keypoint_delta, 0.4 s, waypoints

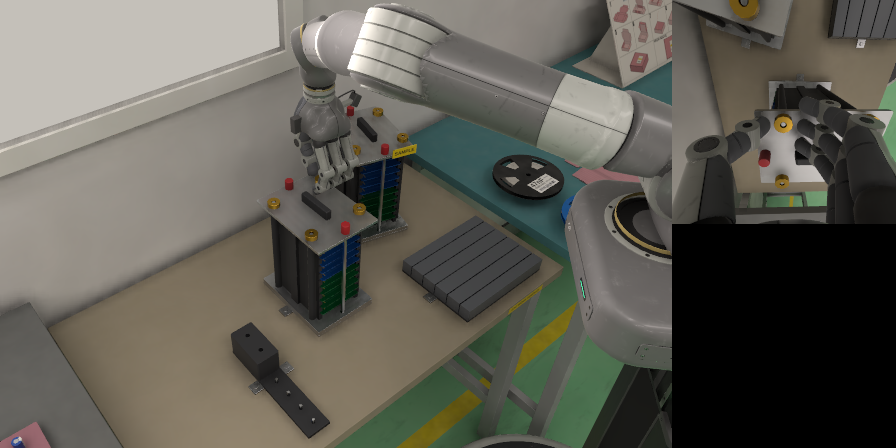R -19 797 1066, 2 100 -3, 62 -3 -79, 34, tips 0 -30 176, 30 27 178, 0 27 178, -30 27 178. Base. Camera 1826, 1 66 75, 100 -1 0

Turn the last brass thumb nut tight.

R498500497478500465528500546t500500500i500500500m500500500r500500500 B500500500
